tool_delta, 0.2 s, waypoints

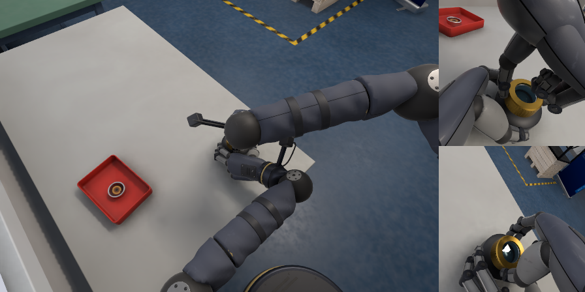R 62 550 353, -1 100 1, 23 -1 97, 52, tips 9 14 124, 25 79 126, 7 81 125, -10 42 56, -22 42 51. L 66 585 343, -5 59 81, 100 -1 7, 78, tips 13 -1 124, 25 -95 125, 6 -94 126, -10 -43 56, -22 -42 51. Camera 1458, 2 86 51, 100 -3 0

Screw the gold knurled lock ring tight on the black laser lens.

R500500499500500502501t500498500i500502500m500502500r500500500l501499500 L500500500502500500502t500502500i500498500m500498500r499500500l501500500
